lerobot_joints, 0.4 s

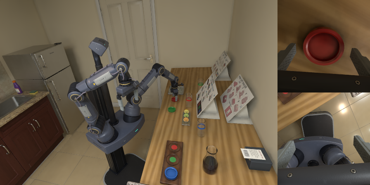R joints -29 13 13 66 -19 114 35, 359 -114 505, 0 0 -100, 0 -100 0, 110. L joints 67 40 -19 72 11 50 -40, 165 719 33, -1 0 -100, 71 -71 -1, 102. Torso joints 568. Base. Camera 952 -629 991, -62 62 -48, 75 64 -13
{"right_j1.pos": -28.5, "right_j2.pos": 12.8, "right_j3.pos": 12.8, "right_j4.pos": 65.9, "right_j5.pos": -19.4, "right_j6.pos": 114.1, "right_j7.pos": 35.3, "right_grip.pos": 100, "left_j1.pos": 66.8, "left_j2.pos": 39.6, "left_j3.pos": -19.1, "left_j4.pos": 71.9, "left_j5.pos": 10.6, "left_j6.pos": 50.4, "left_j7.pos": -39.9, "left_grip.pos": 93, "t1.pos": 568.2, "forward.pos": 0.0, "left.pos": 0.0, "turn_left.pos": 0.0}

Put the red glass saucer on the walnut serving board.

{"right_j1.pos": -28.5, "right_j2.pos": 12.8, "right_j3.pos": 12.8, "right_j4.pos": 65.9, "right_j5.pos": -19.4, "right_j6.pos": 114.1, "right_j7.pos": 35.3, "right_grip.pos": 100, "left_j1.pos": 67.2, "left_j2.pos": 41.0, "left_j3.pos": -18.8, "left_j4.pos": 72.0, "left_j5.pos": 10.9, "left_j6.pos": 48.8, "left_j7.pos": -40.1, "left_grip.pos": 93, "t1.pos": 568.2, "forward.pos": 0.0, "left.pos": 0.0, "turn_left.pos": 0.0}
